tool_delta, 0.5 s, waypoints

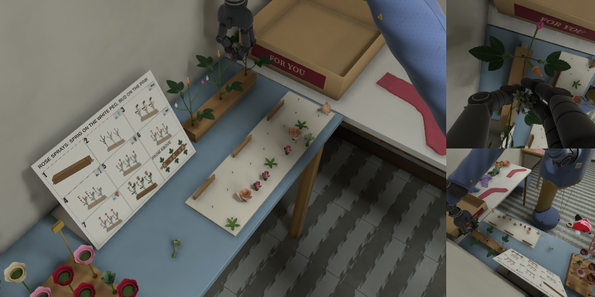R 38 1002 1177, 3 100 -5, 90 -5 -44, 0, tips 0 -10 176, 15 9 179, -15 4 177. Base. Camera 1183, 0 78 62, 100 0 0

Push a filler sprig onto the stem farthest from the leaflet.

R500497503491494500501t500503499i500495498m500498499 B500500501
